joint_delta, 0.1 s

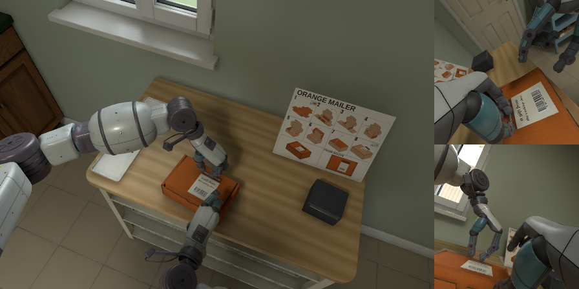R joints 41 37 -62 137 -46 -84 85, 571 -55 962, 74 7 -67, 66 -26 70, 45, tips 21 13 153, 21 103 155, 9 54 93. L joints 87 32 -70 92 89 -70 -37, 708 -2 928, -1 7 -100, -1 100 7, 17, tips 21 -40 154, 30 -77 155, 5 -77 155. Torso joints 484. Base. Camera 224 -156 1823, 55 15 -82, 34 -94 6

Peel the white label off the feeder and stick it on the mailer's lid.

R513573501523555584490515t500488500i500511500m500500500 L493497498492494507492499t500501500i500500500m500501500 B500500500
